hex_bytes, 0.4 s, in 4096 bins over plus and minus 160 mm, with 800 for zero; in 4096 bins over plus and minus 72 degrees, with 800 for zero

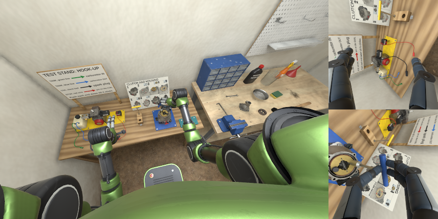R -28 729 504, -74 59 31, -55 -81 22, 7, tips 0 -11 144, 12 13 146, -12 13 147. L -328 686 286, -21 64 74, 18 77 -62, 126, tips 0 75 145, 12 -74 147, -12 -74 147. Base. Head -12 58. Camera 1834, 0 85 53, 100 0 0

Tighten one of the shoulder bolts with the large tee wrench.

7E585087D8053C1B17FFF8008008008008008008008008007FC7FF805800800800000800800800800800800800800800800800800800800
